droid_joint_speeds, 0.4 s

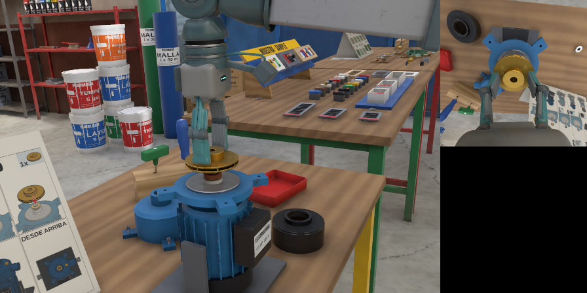R joints -12 98 168 168 0 -98 6, 820 167 248, 0 0 -100, -11 99 0, 54. Torso joints 613. Base. Camera 490 680 451, 50 -81 -31, -86 -51 -5

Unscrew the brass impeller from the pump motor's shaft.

[0.00, 0.00, 0.000, 0.000, 0.00, 0.00, 2.17, 0.43, 0.000, 0.000, 0.000, 0.000]
